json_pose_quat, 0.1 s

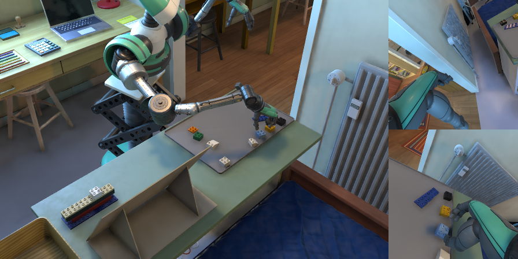R 659 -130 63, -1 0 -100, 68 74 0, 41, tips 15 19 124, 24 75 126, 6 75 125, -9 40 66, -21 39 60. L 362 436 211, 0 0 -100, -100 0 0, 96, tips 15 12 123, 21 -106 124, 4 -106 125, -13 -107 122, -28 -104 102. Base. Camera 876 -1442 1115, -29 71 -64, 92 38 1
{"right": {"position": [0.659, -0.130, 0.063], "rotation": [0.003, -0.363, -0.932, 0.000], "gripper": 0.041, "thumb": [0.015, 0.019, 0.124], "index": [0.024, 0.075, 0.126], "middle": [0.006, 0.075, 0.125], "ring": [-0.009, 0.040, 0.066], "little": [-0.021, 0.039, 0.060]}, "left": {"position": [0.362, 0.436, 0.211], "rotation": [0.001, 0.707, -0.707, 0.000], "gripper": 0.096, "thumb": [0.015, 0.012, 0.123], "index": [0.021, -0.106, 0.124], "middle": [0.004, -0.106, 0.125], "ring": [-0.013, -0.107, 0.122], "little": [-0.028, -0.104, 0.102]}, "base": [0.000, 0.000, 0.000]}

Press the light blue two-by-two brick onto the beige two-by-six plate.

{"right": {"position": [0.657, -0.130, 0.050], "gripper": 0.042, "thumb": [0.015, 0.018, 0.124], "ring": [-0.010, 0.040, 0.066]}}
